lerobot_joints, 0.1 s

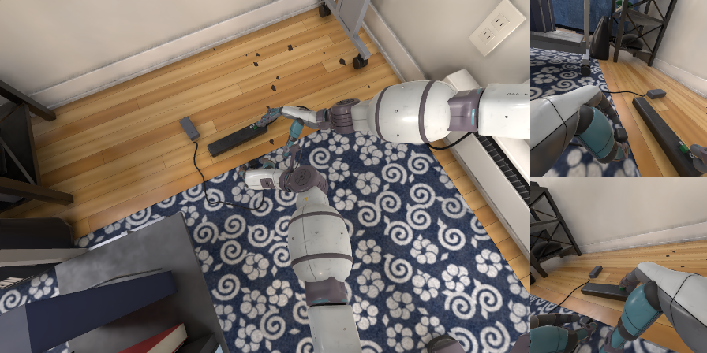R joints 94 15 -96 44 11 16 109, 862 78 66, -13 74 -67, 98 19 2, 119, tips 21 -14 152, 30 130 154, 6 130 155. L joints 55 1 -22 67 -53 -63 149, 812 180 34, 67 -1 -74, -1 -100 0, 28, tips 21 -24 154, 22 -90 155, 8 -54 93. Torso joints 21. Camera 530 215 844, 27 -7 -96, -40 -92 -5
{"right_j1.pos": 94.0, "right_j2.pos": 15.1, "right_j3.pos": -95.9, "right_j4.pos": 44.1, "right_j5.pos": 10.6, "right_j6.pos": 15.8, "right_j7.pos": 109.3, "right_grip.pos": 100, "right_thumb_x.pos": 21.3, "right_thumb_y.pos": -13.6, "right_thumb_z.pos": 151.9, "right_index_x.pos": 29.9, "right_index_y.pos": 129.6, "right_index_z.pos": 153.6, "right_middle_x.pos": 5.8, "right_middle_y.pos": 130.3, "right_middle_z.pos": 154.5, "left_j1.pos": 54.7, "left_j2.pos": 1.5, "left_j3.pos": -22.5, "left_j4.pos": 66.5, "left_j5.pos": -53.2, "left_j6.pos": -62.6, "left_j7.pos": 148.6, "left_grip.pos": 23, "left_thumb_x.pos": 21.1, "left_thumb_y.pos": -24.0, "left_thumb_z.pos": 153.6, "left_index_x.pos": 22.0, "left_index_y.pos": -90.4, "left_index_z.pos": 154.8, "left_middle_x.pos": 8.4, "left_middle_y.pos": -54.0, "left_middle_z.pos": 93.1, "t1.pos": 21.2}

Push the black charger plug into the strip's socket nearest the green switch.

{"right_j1.pos": 94.6, "right_j2.pos": 14.0, "right_j3.pos": -97.7, "right_j4.pos": 42.1, "right_j5.pos": 10.7, "right_j6.pos": 16.3, "right_j7.pos": 110.9, "right_grip.pos": 100, "right_thumb_x.pos": 21.2, "right_thumb_y.pos": -13.5, "right_thumb_z.pos": 151.9, "right_index_x.pos": 30.0, "right_index_y.pos": 129.5, "right_index_z.pos": 153.6, "right_middle_x.pos": 5.7, "right_middle_y.pos": 130.2, "right_middle_z.pos": 154.5, "left_j1.pos": 56.0, "left_j2.pos": 1.0, "left_j3.pos": -22.4, "left_j4.pos": 64.0, "left_j5.pos": -53.4, "left_j6.pos": -61.8, "left_j7.pos": 149.4, "left_grip.pos": 19, "left_thumb_x.pos": 21.1, "left_thumb_y.pos": -25.0, "left_thumb_z.pos": 153.6, "left_index_x.pos": 22.0, "left_index_y.pos": -89.4, "left_index_z.pos": 154.8, "left_middle_x.pos": 8.4, "left_middle_y.pos": -55.0, "left_middle_z.pos": 93.1, "t1.pos": 21.2}
